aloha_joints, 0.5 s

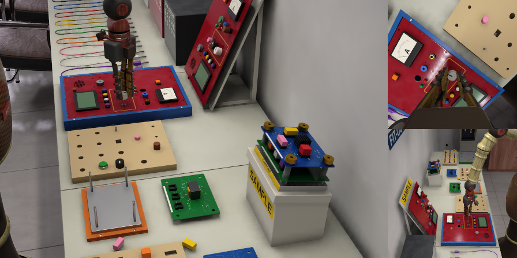R joints -28 39 27 100 -2 15 64, 485 238 907, 0 -1 -100, -58 -82 1, 21. Torso joints 414. Base. Camera 736 -1279 1744, -2 84 -54, 100 3 1
[-0.484, 0.672, 0.467, 1.738, -0.027, 0.263, 1.123, 0.16, 0.414, 0.000, 0.000, 0.000]

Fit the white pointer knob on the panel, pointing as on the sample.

[-0.492, 0.681, 0.473, 1.732, -0.018, 0.250, 1.235, 0.00, 0.414, 0.000, 0.000, 0.000]
